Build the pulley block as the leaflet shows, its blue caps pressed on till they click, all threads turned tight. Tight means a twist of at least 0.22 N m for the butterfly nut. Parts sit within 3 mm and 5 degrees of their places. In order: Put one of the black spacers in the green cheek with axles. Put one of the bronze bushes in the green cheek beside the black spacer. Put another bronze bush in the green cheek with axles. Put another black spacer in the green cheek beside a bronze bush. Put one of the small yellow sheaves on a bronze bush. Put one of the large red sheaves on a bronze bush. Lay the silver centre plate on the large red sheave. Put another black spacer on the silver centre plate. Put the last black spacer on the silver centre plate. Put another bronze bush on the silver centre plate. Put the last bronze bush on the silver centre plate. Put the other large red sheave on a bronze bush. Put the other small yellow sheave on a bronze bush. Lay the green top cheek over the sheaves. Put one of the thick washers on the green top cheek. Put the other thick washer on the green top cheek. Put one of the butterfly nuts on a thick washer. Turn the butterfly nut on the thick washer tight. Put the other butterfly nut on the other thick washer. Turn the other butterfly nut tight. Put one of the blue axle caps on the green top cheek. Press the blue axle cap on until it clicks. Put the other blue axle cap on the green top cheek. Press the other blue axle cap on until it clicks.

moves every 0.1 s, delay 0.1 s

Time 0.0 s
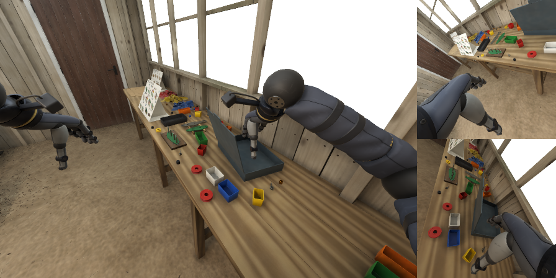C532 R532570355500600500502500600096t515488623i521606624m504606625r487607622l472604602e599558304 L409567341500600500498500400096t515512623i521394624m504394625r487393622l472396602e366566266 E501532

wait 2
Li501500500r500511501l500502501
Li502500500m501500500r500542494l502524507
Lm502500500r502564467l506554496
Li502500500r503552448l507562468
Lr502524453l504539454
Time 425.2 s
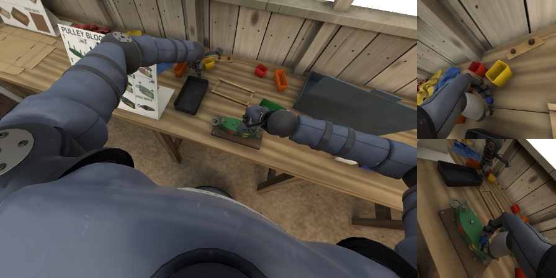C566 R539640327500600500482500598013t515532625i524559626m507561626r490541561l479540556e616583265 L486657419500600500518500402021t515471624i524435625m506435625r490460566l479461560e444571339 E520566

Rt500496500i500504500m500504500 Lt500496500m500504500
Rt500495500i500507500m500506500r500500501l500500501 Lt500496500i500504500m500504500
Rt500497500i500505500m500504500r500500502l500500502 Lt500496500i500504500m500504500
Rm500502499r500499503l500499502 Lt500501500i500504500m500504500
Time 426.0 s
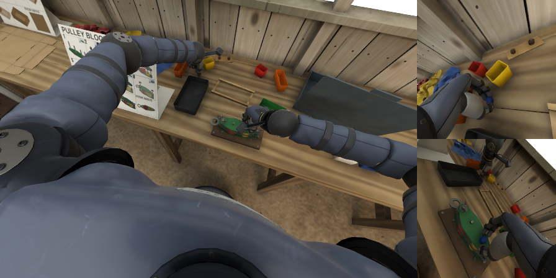C566 R539640327500600500482500598025t515527625i524567626m506567625r490540565l479539559e616583265 L486657419500600500518500402011t515466624i524439625m506440625r490460565l479461559e444571339 E520566

R500494500 L500494500i499507498m500506498r500500497
R500484499 L500483500t501488496r500500497l501500497e494488503
R506476497 L502474495500502500500e487480504
R515471494 L506470487500505500500r500500497l500500498e481475503
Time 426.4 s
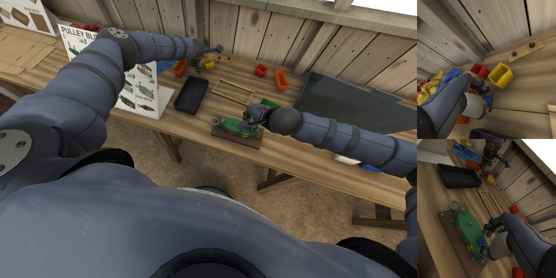C566 R539636326500600500482500598024t515528625i524567626m507566625r490540566l479539560e616581266 L486652419500600500518500402010t515465624i524439625m506440625r490460561l479461556e443568340 E520566

R527472489 L511471476500509500500l500500498
R538479484e526475468 L516475465499514500500
R545484482 L520480457499517500500r500499498l500499498
R547485482 L522484453500518500500
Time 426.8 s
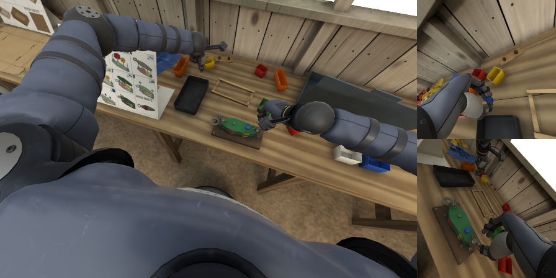C566 R553625321500600500482500598024t515528625i524567626m507566625r490540566l479539560e625572257 L492641407500600500502500400010t515465624i524439625m506440625r491460559l479461553e433558340 E520566

R541487484 L522486452500519500500
R531489487 L522487451499519500500r499499499l500499499e486486497
R519493492 L522487452499519500500
R509497497 L522487451499519500500
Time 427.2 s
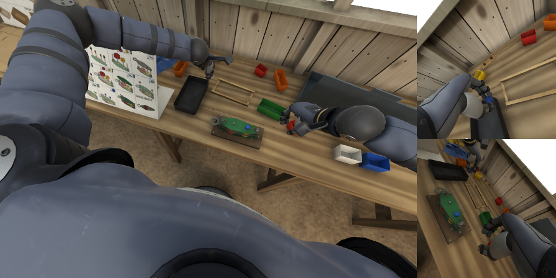C566 R568620315500600500482500598024t515528625i524567626m507566625r490540566l479539560e633564239 L501634386500600500474500403010t515465624i524439625m506440625r490459557l479459552e425552339 E520566

R502500500 L521487451499518500500r500499499l500499499
L521488451499518500500e500493500
L521490451500517500500e504492501
L522492450500515500500e507496502
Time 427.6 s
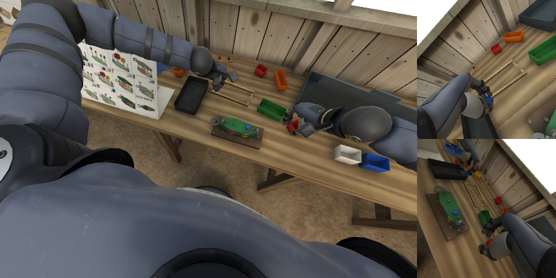C566 R570620315500600500482500598024t515528625i524567626m507566625r490540566l479539560e634564236 L510630365500600500449500414010t515465624i524439625m506440625r490458556l478458551e423550338 E520566

Re500501501 L523494450499514500500e512498503
L524494452499514500500e517499504
L523497455500513500500e520501505
L519505458499512500500e520507505
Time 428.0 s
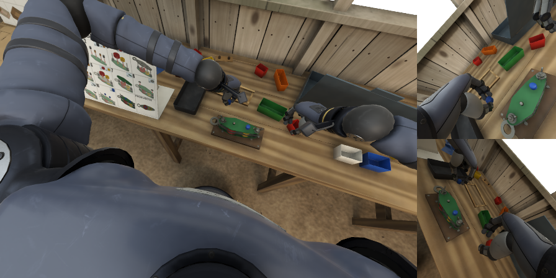C566 R569619315500600500482500598024t515528625i524567626m507566625r490540566l479539560e634562237 L520626344500600500432500427010t515465624i524439625m506440625r490458556l478458551e428546340 E520566

L515510468499509499500e518509503
L509519480500506500500
L504517491500503500500
L501509498
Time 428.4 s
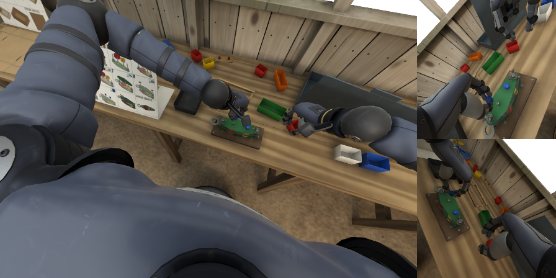C566 R569620315500600500482500598024t515528625i524567626m507566625r490540566l479539560e634563237 L526632332499600500424500435010t515465624i524439625m506440625r490458556l478458551e436552341 E520566

hold
hold
hold
hold
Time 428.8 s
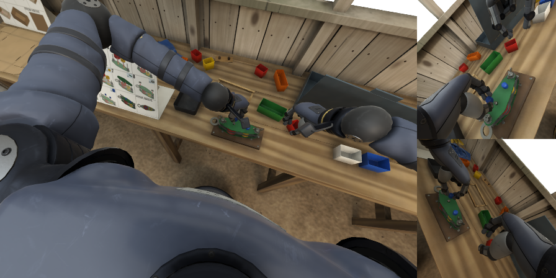C566 R569620315500600500482500598024t515528625i524567626m507566625r490540566l479539560e634563237 L526633332500600500424500435010t515465624i524439625m506440625r490458556l478458551e436554341 E520566

L500506499
L499513498
L499514499
L499512500
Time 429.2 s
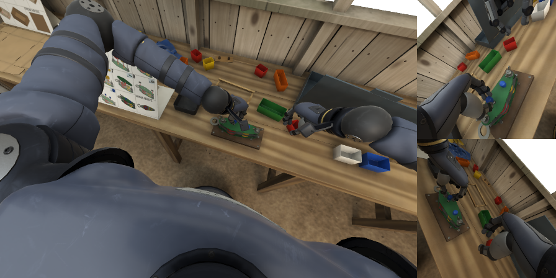C566 R569620315500600500482500598024t515528625i524567626m507566625r490540566l479539560e634563236 L526637331500600500424500435010t515465624i524439625m506440625r490458556l478458551e436556341 E520566

L499510500
L500508499
L500505499
hold
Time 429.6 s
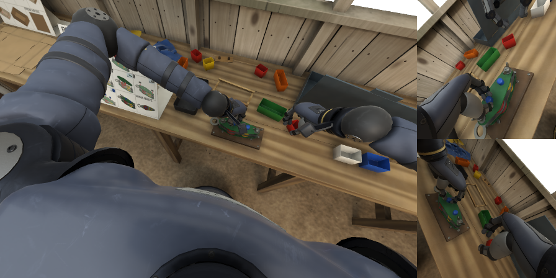C566 R569620315500600500482500598024t515528625i524567626m507566625r490540566l479539560e634563236 L525641331500600500424500435010t515465624i524439625m506440625r490458556l478458551e437559341 E520566

hold
hold
hold
L500500500t501494499i499504499m500503499
Lt500499500i500500501m500501500
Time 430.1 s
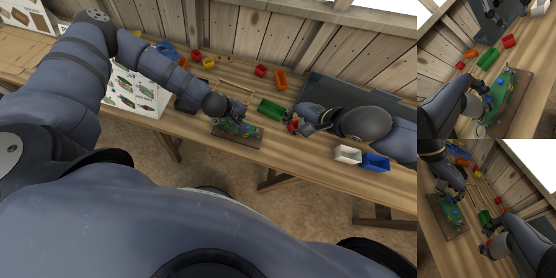C566 R569620315500600500482500598024t515528625i524567626m507566625r490540566l479539560e634563236 L525641331500600500424500435010t515465624i524439625m506440625r490458556l478458551e437560341 E520566

Lt500501500i500498500m500498500
Lt500502500i500498500m500497500
hold
L500500500m500499500
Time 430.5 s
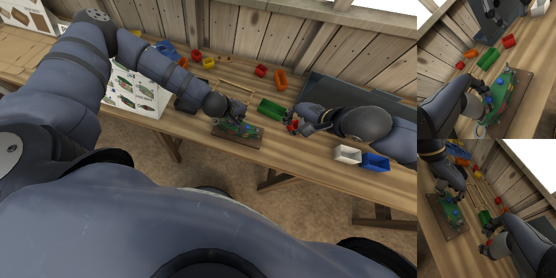C566 R569620315500600500482500598024t515528625i524567626m507566625r490540566l479539560e634563236 L525641331500600500424500435015t515467624i524437626m506438625r490458556l478458551e437559341 E520566

L500497500e501494501
L500494500t500501500r500502502l500501501
L501491500t500502500r500502506l501502505
L501490501l500501503
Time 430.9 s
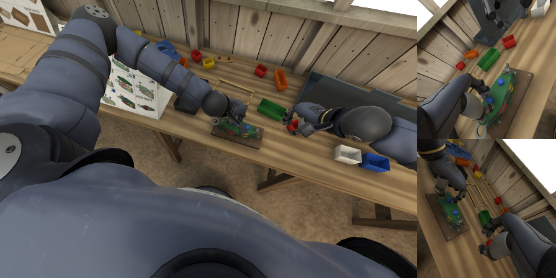C566 R569620315500600500482500598024t515528625i524567626m507566625r490540566l479539560e634563236 L525639331500600500424500435016t515468624i524437626m506437625r490459557l478459552e437558341 E520566

L501492501l501502505
Lr500500502l500501504
Lm500499500r500500502
L500500500r500500502l500500502
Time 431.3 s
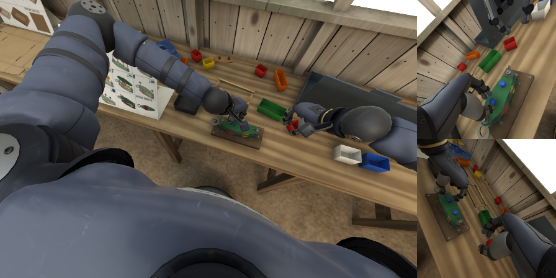C566 R569620315500600500482500598024t515528625i524567626m507566625r490540566l479539560e634563236 L526637331500600500424500435017t515469624i524437626m506437625r490460562l478461557e437556341 E520566

Lr500500502l501500502
Lr500500502
Lr500500502
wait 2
Lt500496500i500506500m500505500
hold
Lt500496500i500506500m500505500
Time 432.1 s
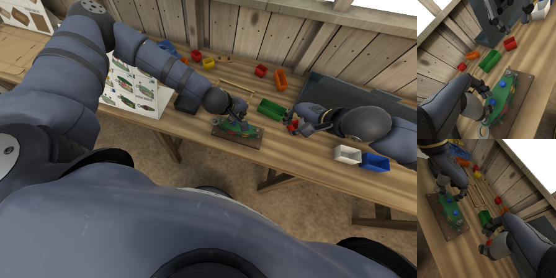C566 R569620315500600500482500598024t515528625i524567626m507566625r490540566l479539560e634563236 L526637331500600500424500435016t515469624i524438626m506437625r490460566l479461560e437556341 E520566

Lt500496500i500507499m500505500
Lt500496500i500506500m500505500
Lt500496500i500506500m500505500
Lt500496500m500505500
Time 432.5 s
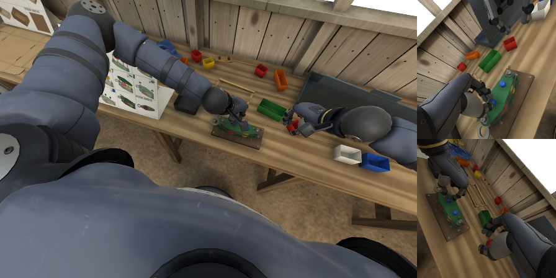C566 R569620315500600500482500598024t515528625i524567626m507566625r490540566l479539560e634563236 L526637331500600500424500435003t515463624i524446626m506444625r490460566l479461560e437556341 E520566

Lt500496500m500504500
Lt500496500
Lt500496499i499502499m500502499r500500499l500500499
L500501500m500502499r500500498l500500498
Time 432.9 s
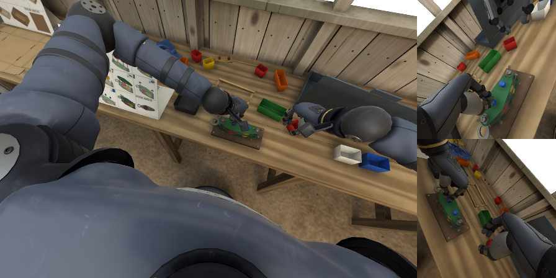C566 R569620315500600500482500598024t515528625i524567626m507566625r490540566l479539560e634563236 L526637331500600500424500435000t515459625i524449626m506449626r490460566l479461560e437556341 E520566

Lr500500497l500500497
L500501500t500496499i499502499m500502499
Lr500499498l500500498
L500501500r500499498l500499498
L500502500
